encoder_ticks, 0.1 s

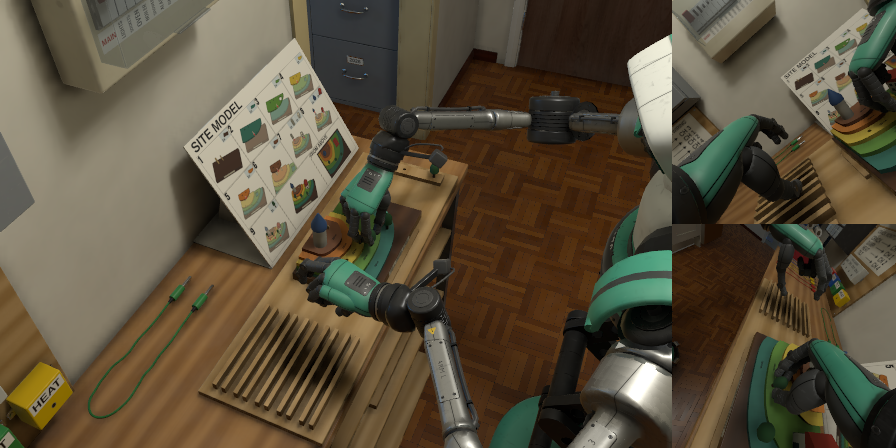R joints 67 30 -55 87 81 -72 -30, 540 -26 80, -1 1 -100, 25 97 1, 16, tips 15 29 125, 24 59 126, 6 61 125, -10 41 61, -22 40 55. L joints 62 71 -72 132 -1 -52 81, 538 175 128, 58 -8 -81, -80 13 -59, 66, tips 15 -7 124, 24 -87 126, 6 -87 125, -10 -41 66, -22 -39 60. Torso joints 230. Base. Camera 190 780 973, 33 -63 -70, -90 -43 -4
2809,2384,1418,3038,2967,1224,1702,16,15,29,125,24,59,126,6,61,125,-10,41,61,-22,40,55,2753,2851,1226,3544,2032,1461,2975,66,15,-7,124,24,-87,126,6,-87,125,-10,-41,66,-22,-39,60,230,0,0,2048

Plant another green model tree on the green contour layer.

2829,2389,1431,3049,2978,1199,1716,20,15,27,125,24,63,126,6,64,125,-10,41,62,-21,40,56,2753,2852,1226,3545,2031,1461,2975,65,15,-7,124,24,-87,126,6,-88,125,-10,-41,65,-21,-39,60,230,0,0,2048
